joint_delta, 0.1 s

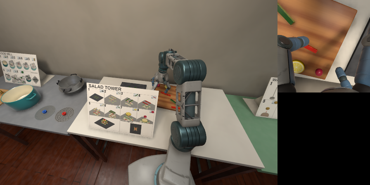R joints 30 -29 27 86 -1 67 -41, 631 -85 86, 0 0 -100, 75 66 0, 96, tips 0 -58 157, 124 0 139, 0 57 157, -124 0 138. Torso joints 595. Base. Camera 21 154 670, 70 -8 -71, -12 -99 0

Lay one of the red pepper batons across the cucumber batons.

R537494499511507490377501t500501500i500500500m500500500r501500500 B500500500
